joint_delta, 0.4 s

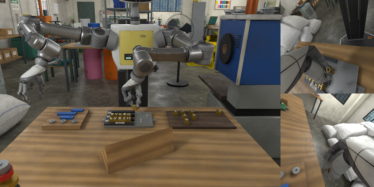R joints 57 99 -61 111 -118 75 -92, 525 -520 133, 0 0 -100, 61 -79 0, 29, tips 15 28 134, 25 73 135, 7 73 135, -11 44 72. L joints 79 27 -69 96 105 -79 -57, 533 -66 75, 12 14 -98, 75 64 19, 9, tips 16 -33 134, 16 -68 135, 7 -48 68, -11 -47 60. Torso joints 655. Base. Camera 1478 -184 478, -93 14 -34, 15 99 0

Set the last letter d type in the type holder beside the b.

R501501501502500501501499t499500500i500500500m500500500r500500500 L546263525151647245061491t501486496i502514496m500500500r500500500 B500500500
